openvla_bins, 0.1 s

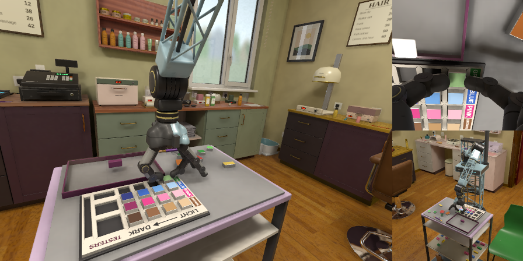R -88 141 557, -6 96 29, 86 -10 50, 20, tips 0 -24 158, 30 113 166, 0 20 160, -30 113 166. Base. Camera 329, 8 -96 -28

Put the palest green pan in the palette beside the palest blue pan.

128 128 128 128 128 128 30 128 128 128 128 126 129 128 129 129 128 126 129 128 128 128
